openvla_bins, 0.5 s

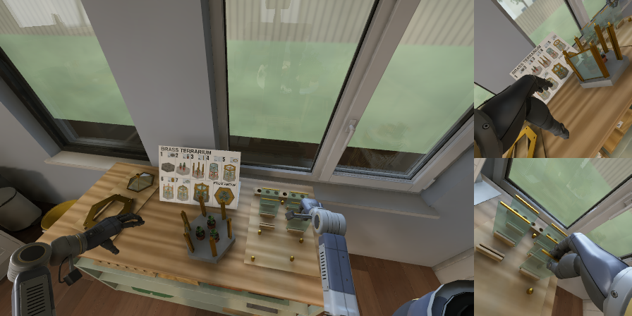R 270 242 731, 2 67 74, 16 -73 66, 0, tips 15 41 124, 23 52 125, 6 52 125, -10 41 57, -22 41 52. L -390 281 634, 19 53 83, -54 76 -36, 96, tips 15 12 123, 21 -106 124, 4 -106 125, -13 -107 122, -28 -104 102. Base. Camera 802, 0 -76 -65

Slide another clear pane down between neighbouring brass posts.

92 85 95 128 111 115 0 128 128 128 128 128 128 128 128 128 127 129 126 128 128 128 128 128 128 128 128 128 255 128 128 128 128 128 128 128 128 128 128 128 128 128 128 128 128 128 128
